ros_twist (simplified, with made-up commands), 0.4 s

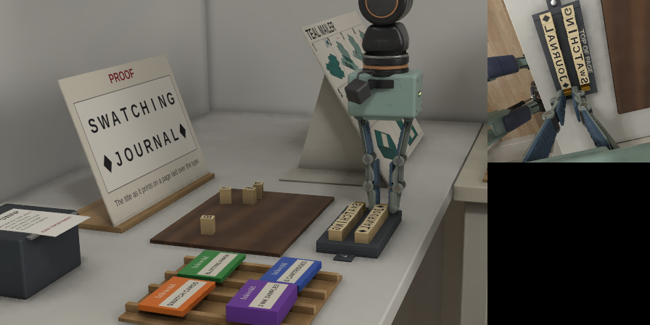R 352 66 38, -1 0 -100, 99 14 -1, 15. Camera -37 1144 377, 49 -84 -24, -87 -49 -3

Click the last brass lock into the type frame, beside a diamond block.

twist: {linear: {x: 0.000, y: 0.001, z: 0.015}, angular: {x: 0.00, y: 0.00, z: 0.00}}
gripper: {position: 0.000}
